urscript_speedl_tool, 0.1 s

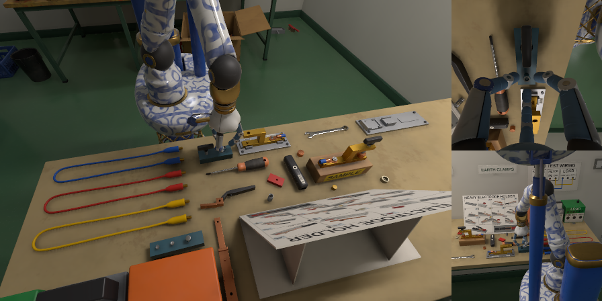R -1 523 444, -1 100 1, 29 -1 96, 29, tips 0 -23 147, 19 11 147, -19 11 147. Base. Camera 583, 1 78 62, 100 -1 0

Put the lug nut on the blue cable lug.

speedl(in_tool([-0.003, 0.000, 0.046, 0.00, 0.00, 0.00]), a=5)
rq_move(202)
set_thumb([0.000, 0.000, 0.000])
set_index([0.000, 0.000, 0.000])
set_middle([0.000, 0.000, 0.000])
set_base([0.000, 0.000, 0.00])
